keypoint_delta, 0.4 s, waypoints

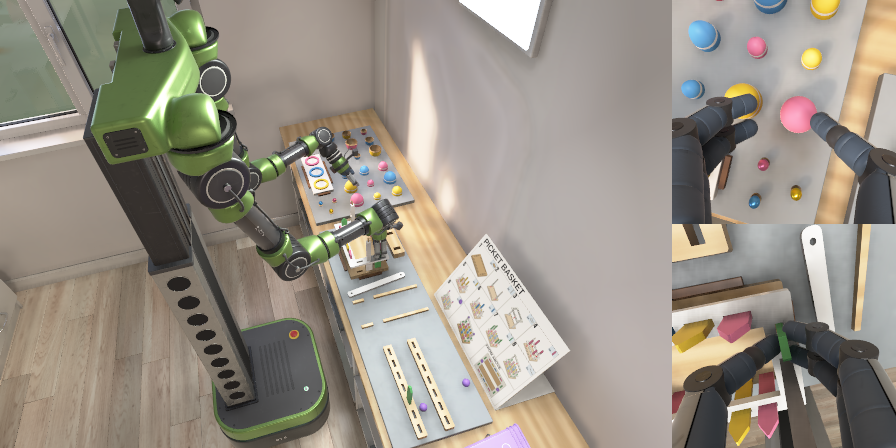R 69 1197 1020, 0 99 -13, 19 -13 -97, 1, tips 0 -10 145, 12 7 146, -12 9 146. L -8 1166 1395, 39 87 29, 40 12 -91, 43, tips 0 31 145, 12 -30 146, -12 -29 146. Base. Camera 2070, -5 71 70, 100 7 0

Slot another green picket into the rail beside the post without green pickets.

R500503500501500495499501504t500499500i500501500m500501500 L500500500502501496498500504t500500500i500500500m500500500 B500500500
